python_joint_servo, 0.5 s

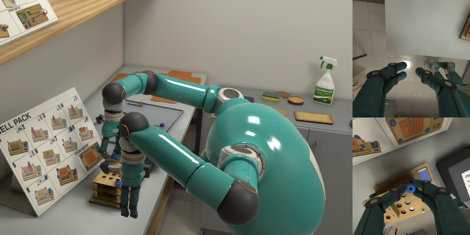R joints 121 38 -66 90 98 -100 -154, 484 19 101, 1 1 -100, -58 -82 -1, 13, tips 0 -19 146, 12 11 147, -12 11 147. L joints 126 115 -74 120 -64 104 -58, 361 392 171, 0 0 -100, -8 -100 0, 17, tips 0 18 145, 12 -17 146, -12 -17 147. Torso joints 381. Base. Camera 229 1321 858, 3 -91 -41, -100 -6 6
right.servo_j([2.117, 0.657, -1.157, 1.575, 1.710, -1.742, -2.690])
right.gripper.move(0.013)
right.move_thumb(0.000, -0.019, 0.146)
right.move_index(0.012, 0.011, 0.147)
right.move_middle(-0.012, 0.011, 0.147)
left.servo_j([2.196, 1.999, -1.287, 2.089, -1.115, 1.820, -1.011])
left.gripper.move(0.017)
left.move_thumb(0.000, 0.018, 0.145)
left.move_index(0.012, -0.017, 0.146)
left.move_middle(-0.012, -0.017, 0.147)
torso.move(0.381)
base.move(0.000, 0.000, 0.000)

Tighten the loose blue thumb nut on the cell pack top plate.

right.servo_j([2.150, 0.668, -1.211, 1.574, 1.743, -1.701, -1.693])
right.gripper.move(0.000)
right.move_thumb(0.000, -0.006, 0.141)
right.move_index(0.012, 0.002, 0.143)
right.move_middle(-0.012, 0.000, 0.143)
left.servo_j([2.194, 2.000, -1.290, 2.090, -1.116, 1.817, -1.012])
left.gripper.move(0.018)
left.move_middle(-0.012, -0.016, 0.147)
torso.move(0.382)
